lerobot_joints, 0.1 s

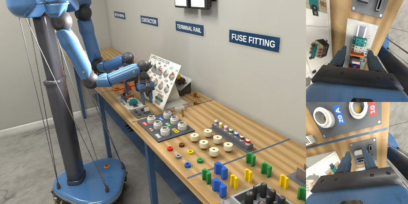R joints -5 11 97 0 -107 -111, 498 -179 949, 0 0 -100, -90 -44 0, 38. L joints -35 3 108 0 -111 154, 384 4 959, 1 -1 -100, -87 -50 0, 63. Torso joints 797. Base. Camera 679 -1817 1623, -8 92 -38, 100 5 -8
{"right_j1.pos": -5.1, "right_j2.pos": 10.8, "right_j3.pos": 96.7, "right_j4.pos": -0.2, "right_j5.pos": -107.3, "right_j6.pos": -111.0, "right_grip.pos": 40, "left_j1.pos": -34.7, "left_j2.pos": 3.4, "left_j3.pos": 107.9, "left_j4.pos": 0.1, "left_j5.pos": -110.7, "left_j6.pos": 154.5, "left_grip.pos": 67, "t1.pos": 797.2, "forward.pos": 0.0, "left.pos": 0.0, "turn_left.pos": 0.0}

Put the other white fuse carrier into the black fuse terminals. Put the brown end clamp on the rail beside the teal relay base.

{"right_j1.pos": -6.5, "right_j2.pos": 9.9, "right_j3.pos": 97.6, "right_j4.pos": -0.1, "right_j5.pos": -107.3, "right_j6.pos": -112.2, "right_grip.pos": 40, "left_j1.pos": -28.9, "left_j2.pos": -1.0, "left_j3.pos": 114.7, "left_j4.pos": -0.2, "left_j5.pos": -112.7, "left_j6.pos": 151.1, "left_grip.pos": 30, "t1.pos": 797.2, "forward.pos": 0.1, "left.pos": 0.1, "turn_left.pos": 0.0}
